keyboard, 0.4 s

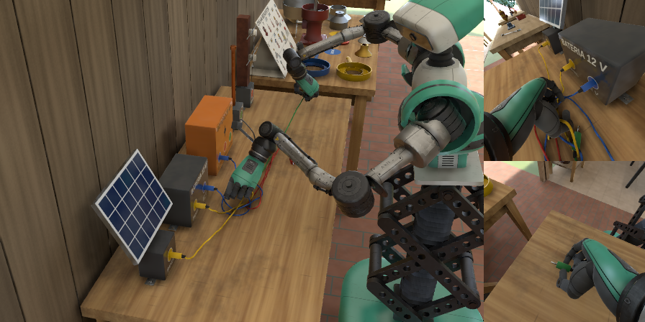R 249 938 1970, -20 88 44, 95 29 -14, 3, tips 18 33 107, 18 57 108, 7 46 62, -10 43 56, -22 42 50. L -27 954 1327, -32 94 14, 41 0 91, 10, tips 18 -29 106, 18 -65 108, 6 -43 74, -10 -41 66, -21 -39 60. Base. Camera 1807, 0 53 85, 100 0 0

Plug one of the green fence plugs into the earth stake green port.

R> x3 L> d28 r37 s16 e7 x1 thumb 0 -1 -1
